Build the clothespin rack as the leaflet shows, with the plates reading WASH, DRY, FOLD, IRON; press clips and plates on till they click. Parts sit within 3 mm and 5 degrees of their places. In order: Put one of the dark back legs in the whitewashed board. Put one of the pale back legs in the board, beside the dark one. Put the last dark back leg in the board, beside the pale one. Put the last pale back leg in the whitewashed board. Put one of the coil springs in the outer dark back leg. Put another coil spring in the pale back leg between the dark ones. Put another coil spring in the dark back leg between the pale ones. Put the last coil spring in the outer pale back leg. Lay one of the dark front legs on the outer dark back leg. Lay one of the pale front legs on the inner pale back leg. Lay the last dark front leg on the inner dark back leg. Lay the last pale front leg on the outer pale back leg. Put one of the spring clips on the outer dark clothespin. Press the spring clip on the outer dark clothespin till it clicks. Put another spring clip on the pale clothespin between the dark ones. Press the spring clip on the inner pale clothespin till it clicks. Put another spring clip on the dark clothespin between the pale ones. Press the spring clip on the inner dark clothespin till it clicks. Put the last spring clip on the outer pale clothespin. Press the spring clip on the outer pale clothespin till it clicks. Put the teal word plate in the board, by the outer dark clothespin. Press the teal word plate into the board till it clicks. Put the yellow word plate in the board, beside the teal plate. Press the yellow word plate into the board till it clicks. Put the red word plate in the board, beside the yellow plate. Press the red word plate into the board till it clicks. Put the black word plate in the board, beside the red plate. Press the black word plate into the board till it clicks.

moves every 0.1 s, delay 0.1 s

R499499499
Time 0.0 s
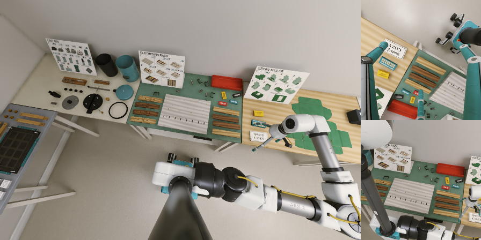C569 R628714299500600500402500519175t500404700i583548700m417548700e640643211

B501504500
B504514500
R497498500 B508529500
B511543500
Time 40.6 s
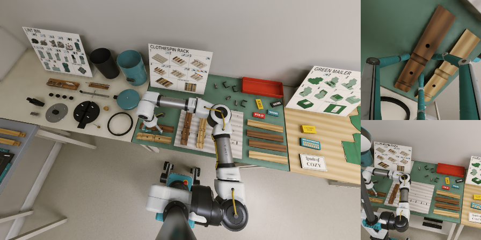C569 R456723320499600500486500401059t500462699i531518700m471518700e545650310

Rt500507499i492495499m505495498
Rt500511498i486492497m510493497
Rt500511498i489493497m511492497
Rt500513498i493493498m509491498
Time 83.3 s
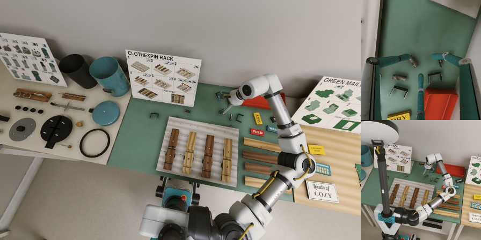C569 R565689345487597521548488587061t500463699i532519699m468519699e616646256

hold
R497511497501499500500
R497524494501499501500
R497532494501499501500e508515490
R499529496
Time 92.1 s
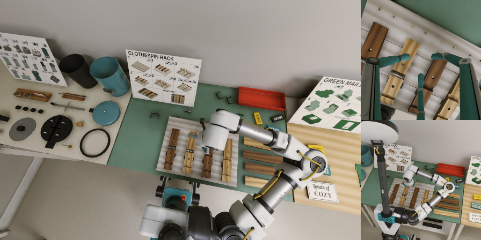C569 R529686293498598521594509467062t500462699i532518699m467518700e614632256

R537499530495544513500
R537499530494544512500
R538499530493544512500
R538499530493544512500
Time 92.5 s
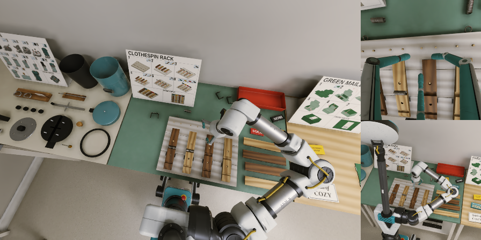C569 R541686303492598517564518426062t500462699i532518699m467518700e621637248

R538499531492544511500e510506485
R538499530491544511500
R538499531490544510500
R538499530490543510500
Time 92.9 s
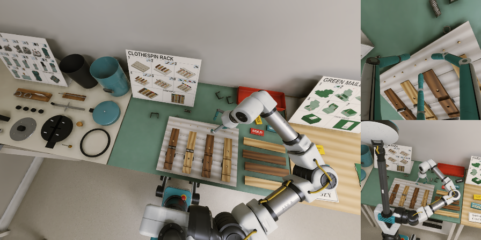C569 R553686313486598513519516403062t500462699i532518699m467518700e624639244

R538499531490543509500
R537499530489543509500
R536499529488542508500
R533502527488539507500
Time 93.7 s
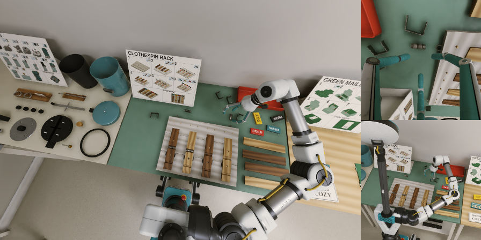C569 R575688330476597506436488424062t500462699i532518699m467518700e623642246

hold
hold
hold
hold
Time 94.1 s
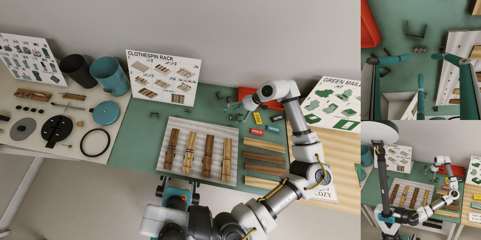C569 R577690332475597506431487429062t500462699i532518699m467518700e623642246

hold
hold
R498498499
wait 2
R500511501501500500500e502503498
R500523502
R501531501
R500528501
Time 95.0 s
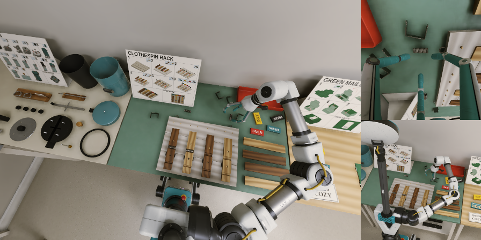C569 R577692332475597506431487429062t500462699i532518699m467518700e623642245

R500519499501500500500
hold
hold
hold
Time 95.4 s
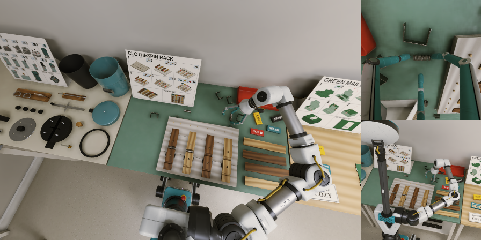C569 R577700332475597507431487428062t500462699i532518699m467518700e624645244

hold
Rt500505500i495497500m505498500
Rt500511500i491495500m510495500
Rt500501500i498499500m503499500
Rt500505499i493496498m507496498
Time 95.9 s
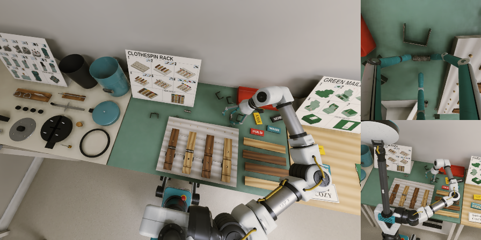C569 R577700332475597507431488428052t500468699i528516699m472516700e624645244

Rt500505499i492494498m507496498
Rt500508499i491494498m508495498
Rt500508499i493493499m505497499
hold
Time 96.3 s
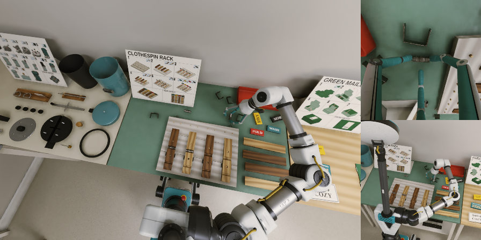C569 R577700332475597507431488428042t500469699i524517699m480512698e624645244

Ri494491498
Rt500506499
hold
hold
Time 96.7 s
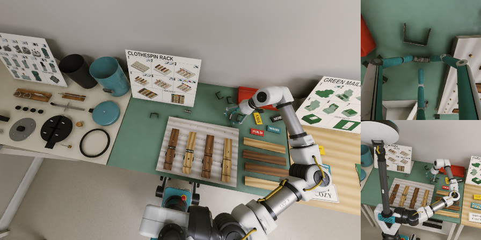C569 R577700332475597507431488428040t500470699i524517699m482510697e624645244

R499484499
R497469497500499500500
R490458487501490499500
R481457473501480497500
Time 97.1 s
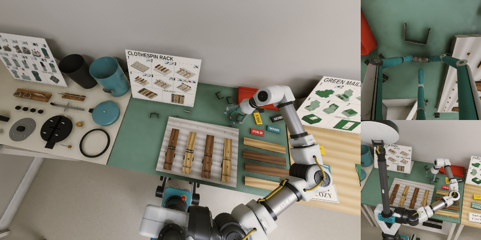C569 R577697332475597507431488428040t500470699i524517699m482510697e624644244

R472469459501470495500i494490498
R467480450500463494500
R464492445500459495500
R463496444499457496500e502498496
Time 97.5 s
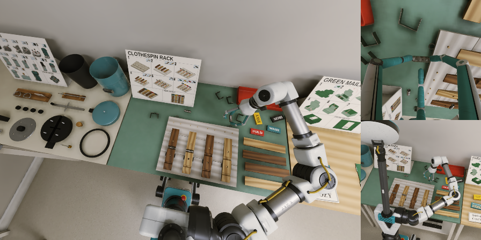C569 R570686321478598502453491412041t500470699i524517699m482510697e624640243

R463498444499457497500
R462498443498457498500
R462499444497457499500
R462499443496457500500
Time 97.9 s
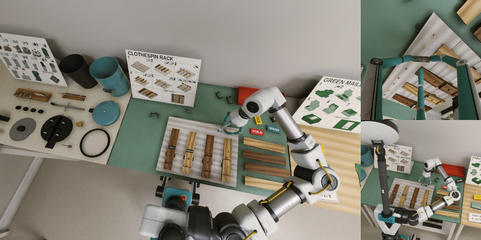C569 R557685301485598491504492400041t500470699i524516699m482510697e624639243

R463499444496458501500
R463499444496458502500e493502512
R466500448495461503500e492498512
R469502453495465503500e492491510
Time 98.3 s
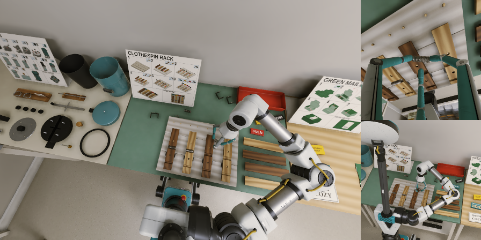C569 R547685284490598483545489411041t500470699i524516699m482510697e622640246

R476506463495473503500e495495507
R482510474497481503500e497500504
R490509485498489502500
R495505493i494490498
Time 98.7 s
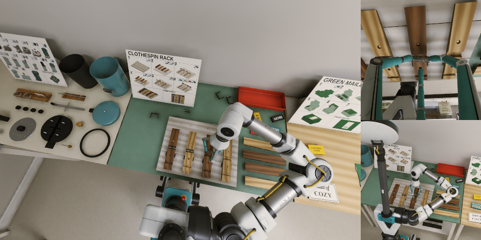C569 R539687271494597476572487432041t500470699i524516699m482510697e620638250

hold
hold
hold
hold
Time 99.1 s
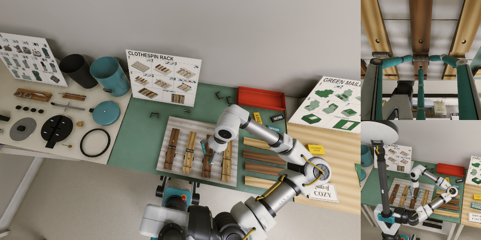C569 R538689269494596474575487436041t500470699i525516699m482510697e620638251

R498500499
R498502499
R498504499
R498505499
R498506499
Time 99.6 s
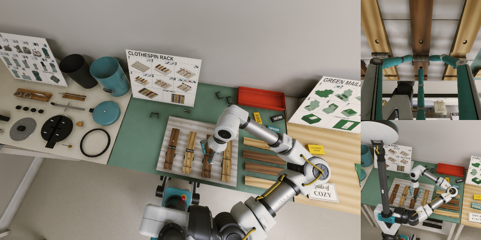C569 R538690269494596474575487435041t500470699i525516699m482510697e620639251

R498506499
R499506499
R499506499
R499506499
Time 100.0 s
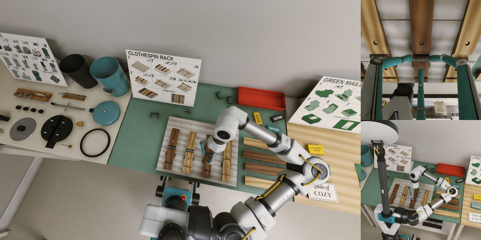C569 R538692269494596474575487435041t500470699i525516699m482510697e620640251

R499506499
R499505499
hold
R499498499
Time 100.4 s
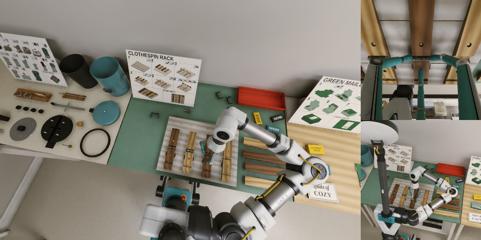C569 R538694270494597474575488435041t500470699i526515699m482510697e620641251

hold
hold
hold
hold
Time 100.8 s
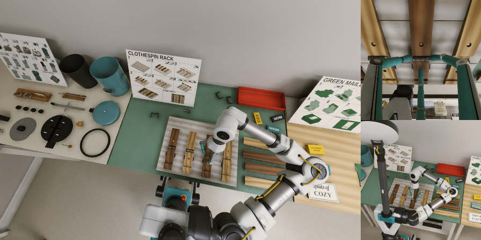C569 R538694269494596474575488435041t500470699i526515699m482510697e620641251

hold
Rt500504499i496494499
Rt500501500i499499500
Rt500499500i501500500m499500500
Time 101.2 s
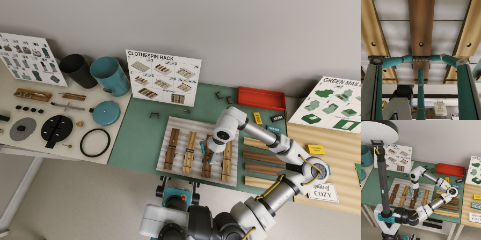C569 R538694269494596474575487435042t500469699i526516700m482510697e620641251

Rt500499500i501501500m498501500
Rt500498500i502501500m497502500
Rt500497500i502501500m497502500
Rt500494500i505502500m491506501
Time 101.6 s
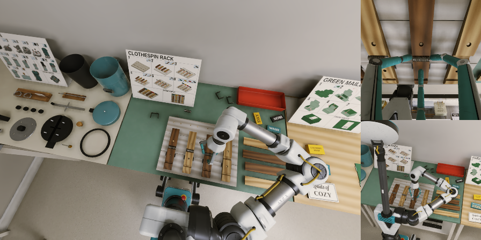C569 R538694269494596474575487435046t500467700i528517700m480511697e620641251

Rt500496500m490506502
Rm491505502
hold
Rm498501500
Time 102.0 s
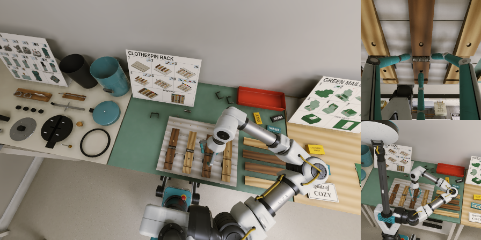C569 R538694269494596474575487435061t500463699i532519700m470518699e620641251

hold
Rm499501500
hold
Rm499500500
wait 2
R497489502500503499500
R495478507500507498500
R490474519500517496500
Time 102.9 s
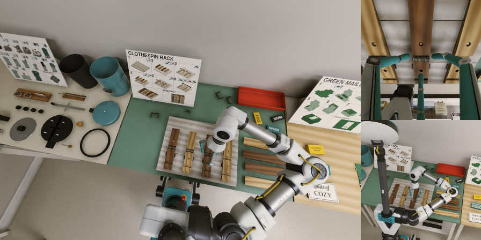C569 R537692270494596474574487434062t500463699i532519700m468518699e620641251

R485479531499528493500
R481487542498537490500
R478494547498541489500e475485526
R477497549498543489500e472484526
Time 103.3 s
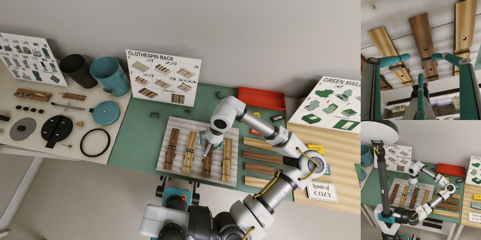C569 R533686280494596474550481415062t500463699i532519700m468518699e615636256

R477498550498544489500
R478498550498544488500
R478499550498544488500
R478499550499544488500
